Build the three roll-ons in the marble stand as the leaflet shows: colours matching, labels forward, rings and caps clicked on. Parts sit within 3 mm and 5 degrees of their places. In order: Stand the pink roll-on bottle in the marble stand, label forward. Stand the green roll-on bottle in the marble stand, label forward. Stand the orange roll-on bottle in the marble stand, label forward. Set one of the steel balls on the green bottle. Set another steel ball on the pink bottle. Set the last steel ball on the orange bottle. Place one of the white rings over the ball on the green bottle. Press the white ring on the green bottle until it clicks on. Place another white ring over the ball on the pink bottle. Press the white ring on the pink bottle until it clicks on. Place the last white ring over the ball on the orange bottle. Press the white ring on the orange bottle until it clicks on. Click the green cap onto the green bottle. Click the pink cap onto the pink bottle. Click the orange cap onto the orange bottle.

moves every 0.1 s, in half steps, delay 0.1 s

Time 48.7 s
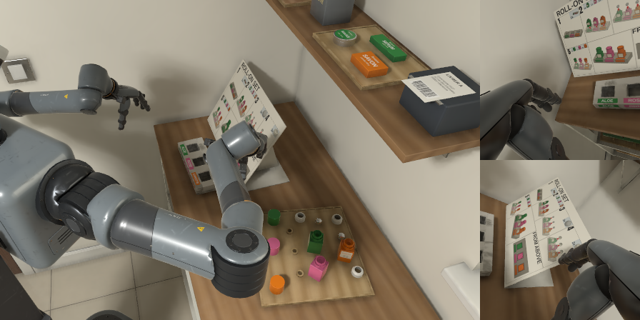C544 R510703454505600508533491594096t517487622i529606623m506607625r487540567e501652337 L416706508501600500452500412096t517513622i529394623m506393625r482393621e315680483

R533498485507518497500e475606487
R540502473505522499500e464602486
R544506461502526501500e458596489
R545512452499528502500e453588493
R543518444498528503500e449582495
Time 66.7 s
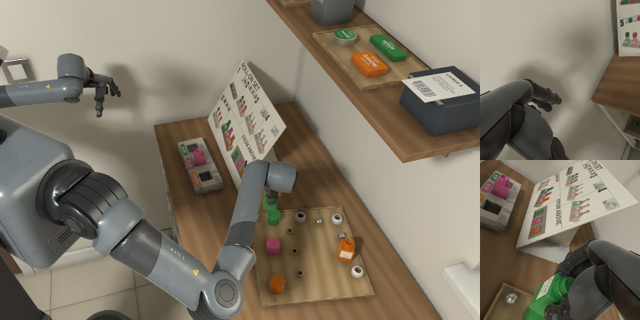C544 R522733452500600500505500600034t517521623i526571624m506571624r487542557e490690347 L391706526501600501476501403096t517513622i529394623m506393625r482393621e298674477

R423484570502486501500
R423484570500486500500
R422482575500486500500
R426484577500488500500
R429484576500488500500
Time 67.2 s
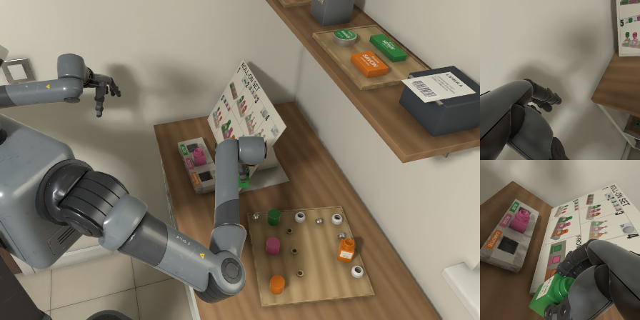C544 R501729472500600500492500600034t517521623i526571624m506571624r487542556e491693363 L391706526501600501476501403096t517513622i529394623m506393625r482393621e298674477

R429482579502486501500
R433482581502486501500
R434482582500488500500
R437482586500488500500
R439482587502488501500
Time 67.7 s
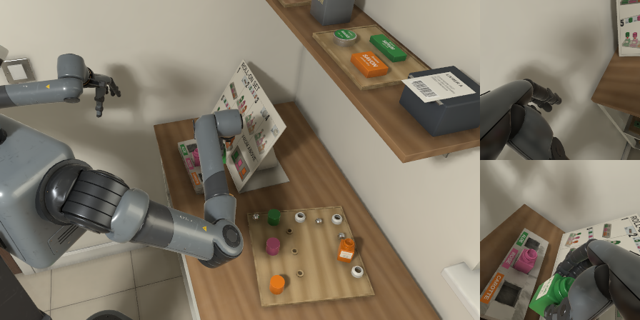C544 R482725494500600499481501598034t517521623i526571624m506571624r487542556e489693387 L391706526501600501476501403096t517513622i529394623m506393625r482393621e298674477

R439484587502488501500
R440490585502488501500
R442508584500490500500
R444528581501490498500
R454556568503490499500
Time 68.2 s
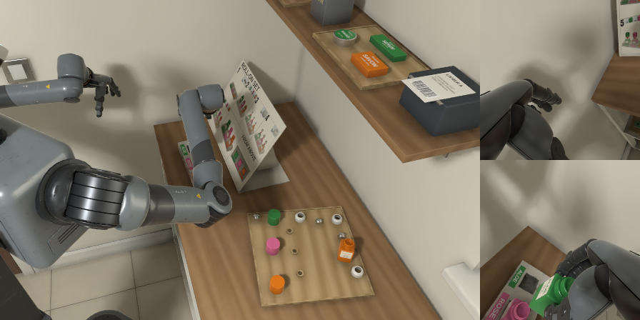C544 R466724518500600499470501595034t517521623i526571624m506571624r487542556e480689410 L391706526501600501476501403096t517513622i529394623m506393625r482393621e298674477

R468578549502492501500
R483582525502494501500
R495570509
R500546500
hold
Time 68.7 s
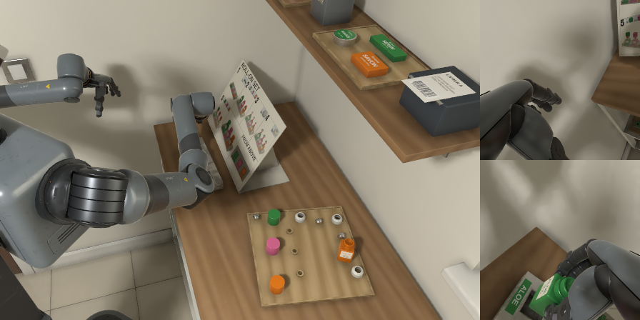C544 R459743527499600499464500593034t517521623i526571624m506571624r487542556e471690417 L391706526501600501476501403096t517513622i529394623m506393625r482393621e298674477

hold
R500498500
R500502500500498500500
R501514503500496500500
R501528503500494500500
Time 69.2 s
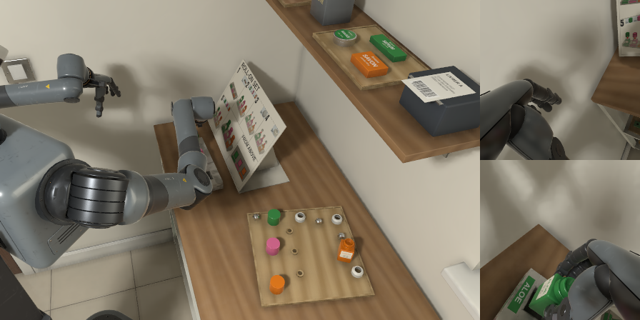C544 R459745527499600500463500593034t517521623i526571624m506571624r487542556e471690417 L391706526501600501476501403096t517513622i529394623m506393625r482393621e298674477

R499530502
R499528502
R500526500
R500524500
R500516500
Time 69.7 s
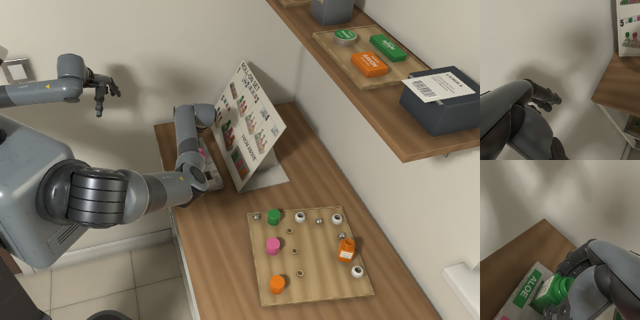C544 R459752528499600500461500592034t517521623i526571624m506571624r487542556e468690419 L391706526501600501476501403096t517513622i529394623m506393625r482393621e298674477

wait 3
Rt501512498i500495499m500494498
Rt500501500i500500501m500499500
Rt500499500i500501500m500501500
Rt500499500i500502500m500502500
Rt500499500i500502500m500502500
Rt500498500i500503500m500503500
